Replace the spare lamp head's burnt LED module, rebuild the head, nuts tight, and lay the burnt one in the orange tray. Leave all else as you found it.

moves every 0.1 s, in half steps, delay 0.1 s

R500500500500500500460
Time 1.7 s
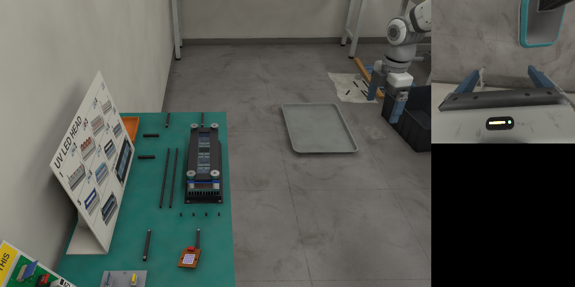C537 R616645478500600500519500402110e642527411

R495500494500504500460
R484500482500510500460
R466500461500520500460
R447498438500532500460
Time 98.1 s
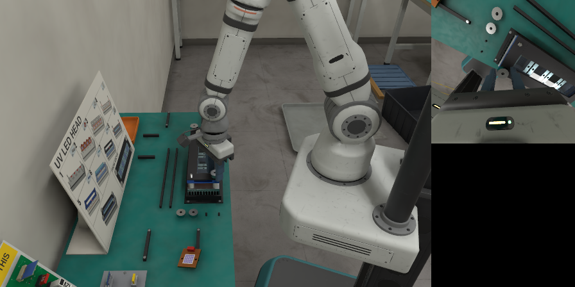C537 R498676446500600500444500583032e532531443

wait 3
R500502500
hold
R500500500
hold
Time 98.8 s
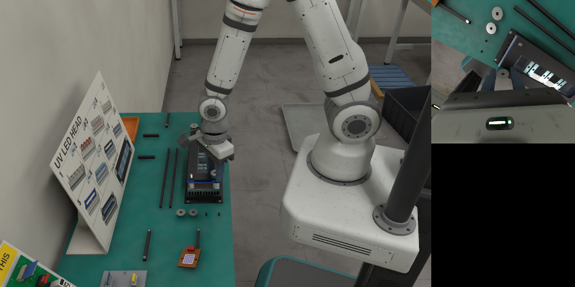C537 R498676446500600500443500582032e532531443

R502498499500498500468
R500500500500484500500
R500500500500464500500
R500500500500428500500
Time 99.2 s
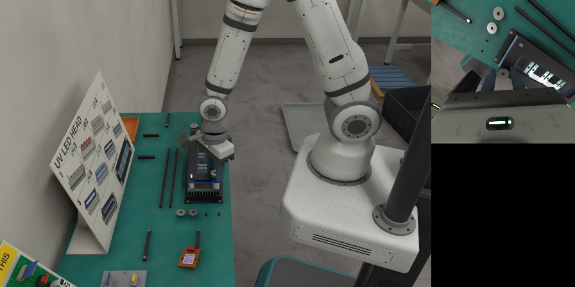C537 R498676446500600500442500581032e532531443

R500500500500396500500
R500500500500380500500
R500500500500378500500
R500500500500376500500
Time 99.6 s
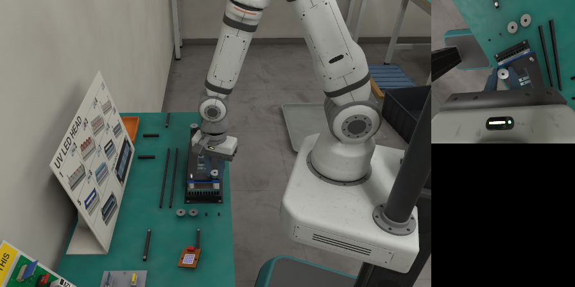C537 R498676446500600500403500525023e532531443

R500500500500376500500
R500500500499378498500
R500500500499378498500
R500500500499378498500
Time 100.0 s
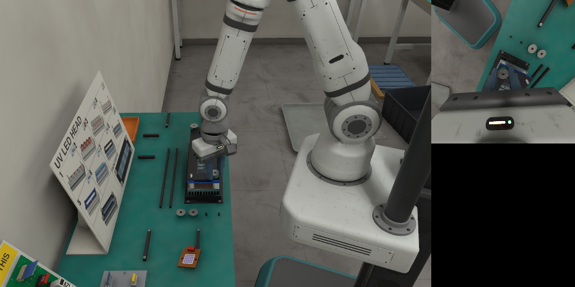C537 R498676446500600501414500449023e532531443

R500500500500376500500
R500500500500376500500
R500500500500378500500
R500500500500378500500
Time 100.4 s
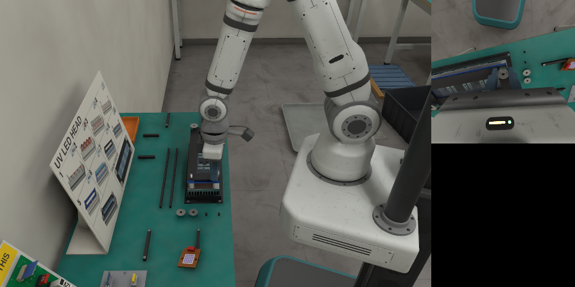C537 R498676446500600500498500400023e532531443

R500500500499378498500
R500500500499376498500
R500500500500376500500
R500500500500378500500
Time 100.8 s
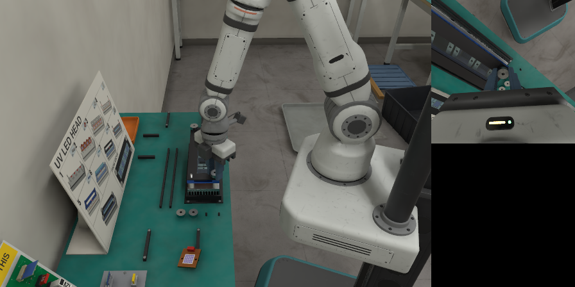C537 R498676446500600500577500436023e532531443

R500500500500378500500
R500500500500378500500
R500500500500378500500
R500500500500376500500
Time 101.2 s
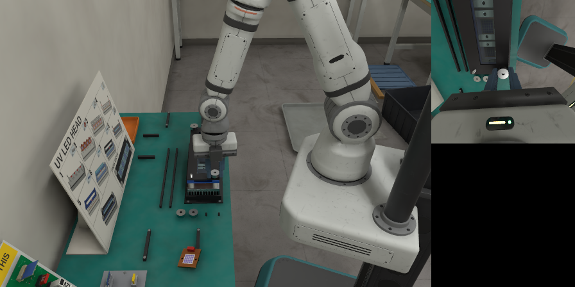C537 R498676446499600500598500520023e532531443

R500500500500378500500
R500500500500394500500
R500500500502414499500
R500500500502450499500
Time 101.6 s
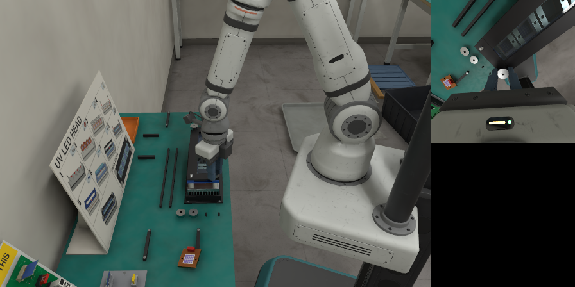C537 R498676446499600500550500587023e532531443

R500500500500482500500
hold
hold
R500500500500516500510
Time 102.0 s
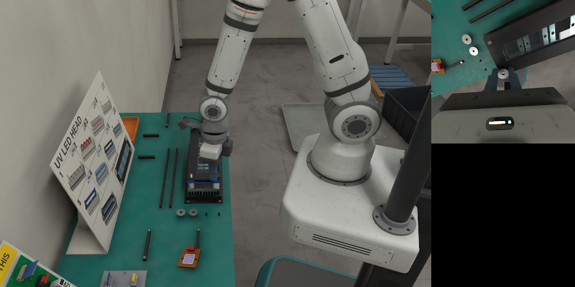C537 R498676446499600500529500596023e532531443

R500500500500538500509
R500500500500574500500
R500500500500604500500
R500500500500620500500
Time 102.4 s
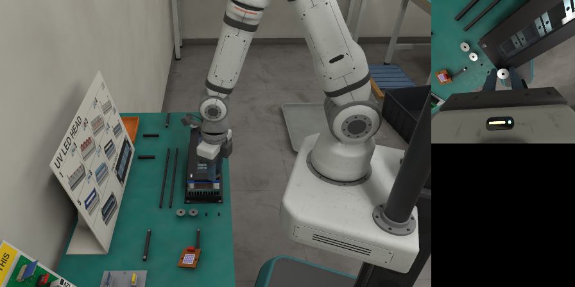C537 R498676446499600500555500583032e532531443

R500498500500622500500
R500498500500622500500
R500500500500622500500
R500500500500624500500
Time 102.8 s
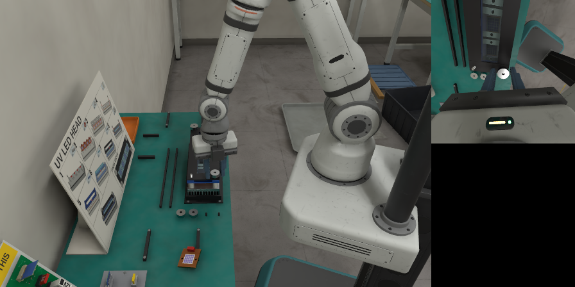C537 R498676446500600500599500511032e532531443

R500500500500624500500
R500500500500622500500
R502500499500622500500
R500500500500622500500
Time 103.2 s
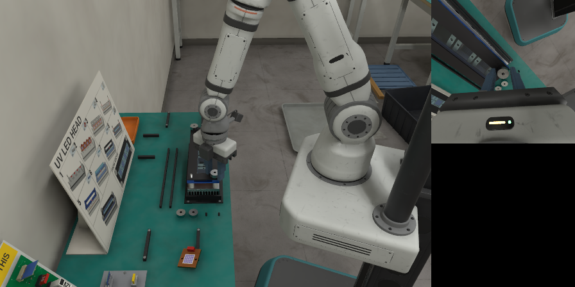C537 R498676446500600500570500429032e532531443

R500500500500622500500
R501500502500624500500
R500500500500624500500
R500498500500622500500
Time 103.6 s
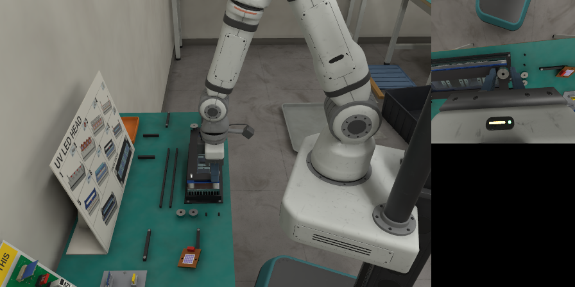C537 R498676446500600500488500401032e532531443

R500498500500622500500
R500500500500622500500
R500500500500622500500
R500500500500624500500
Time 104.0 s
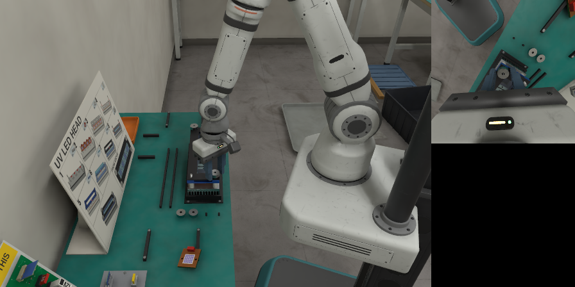C537 R498676446500600500415500447032e532531443

R500500500500624500500
R500500500500622500500
R500500500501620502500
R500500500501606502500
